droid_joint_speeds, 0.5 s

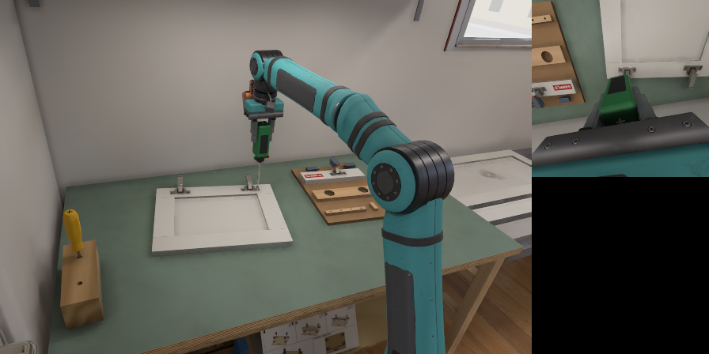R joints -2 16 72 0 91 5, 820 19 1032, 1 -1 -100, 6 100 0, 42. Base. Camera -115 524 1512, 75 -43 -50, -45 -89 8

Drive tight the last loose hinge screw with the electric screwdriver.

[0.00, 0.00, 0.03, 0.00, -0.03, 0.00, 0.71, 0.000, 0.000, 0.000]
